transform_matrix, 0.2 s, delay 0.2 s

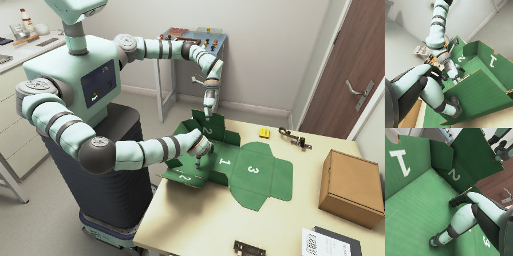R 535 -17 13, 1 3 -100, 18 98 3, 81, tips 13 -9 103, 18 89 104, 4 90 105. L 514 83 137, 8 -10 -99, -25 96 -12, 28, tips 14 -11 90, 13 -68 91, 5 -37 63. Base. Camera 700 -617 677, -26 73 -63, 94 35 1
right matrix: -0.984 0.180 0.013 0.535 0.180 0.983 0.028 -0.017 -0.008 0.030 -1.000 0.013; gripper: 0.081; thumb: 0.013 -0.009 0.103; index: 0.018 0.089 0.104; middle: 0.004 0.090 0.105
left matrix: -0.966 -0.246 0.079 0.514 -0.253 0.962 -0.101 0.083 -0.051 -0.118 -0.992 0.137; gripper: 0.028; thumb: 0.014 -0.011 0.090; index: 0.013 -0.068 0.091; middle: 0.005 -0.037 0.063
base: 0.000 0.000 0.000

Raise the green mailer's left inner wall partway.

right matrix: -0.984 0.179 -0.002 0.535 0.179 0.984 -0.001 -0.019 0.001 -0.002 -1.000 -0.003; gripper: 0.071; thumb: 0.013 -0.006 0.103; middle: 0.002 0.088 0.108
left matrix: -0.966 -0.246 0.077 0.517 -0.253 0.962 -0.105 0.148 -0.049 -0.121 -0.991 0.140; gripper: 0.029; thumb: 0.013 -0.011 0.090; middle: 0.005 -0.036 0.063
